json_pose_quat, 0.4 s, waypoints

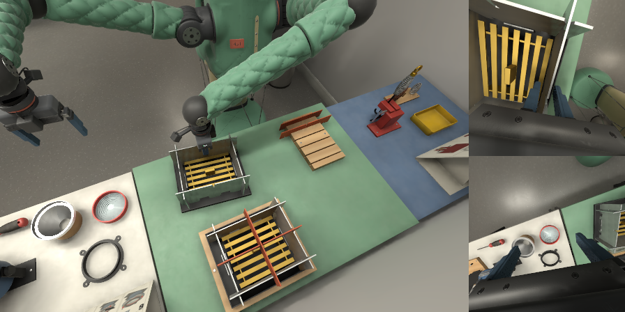R 601 -691 299, 0 0 -100, 0 100 0, 110. L 621 -317 95, 0 1 -100, -100 2 0, 26. Camera 1060 -351 810, -46 16 -87, 29 96 2
{"right": {"position": [0.601, -0.691, 0.299], "rotation": [0.001, 0.000, -1.000, -0.001], "gripper": 0.110}, "left": {"position": [0.621, -0.317, 0.095], "rotation": [0.001, -0.700, 0.714, 0.002], "gripper": 0.026}}

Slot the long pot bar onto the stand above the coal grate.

{"right": {"rotation": [0.001, 0.000, -1.000, 0.000]}, "left": {"position": [0.621, -0.302, 0.143], "rotation": [0.002, -0.700, 0.714, 0.003]}}
